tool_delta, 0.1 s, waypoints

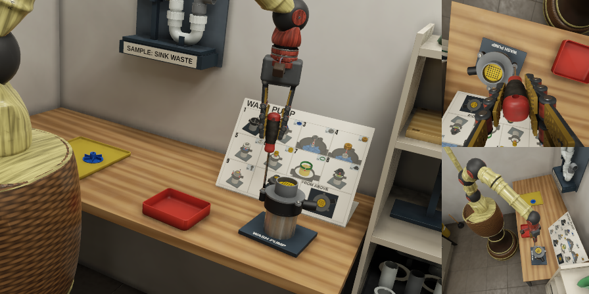R 168 370 1125, 0 100 0, -98 0 19, 30. Base. Camera 666, 4 36 93, 99 -11 0

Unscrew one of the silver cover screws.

R501501502500500463491 B500499500
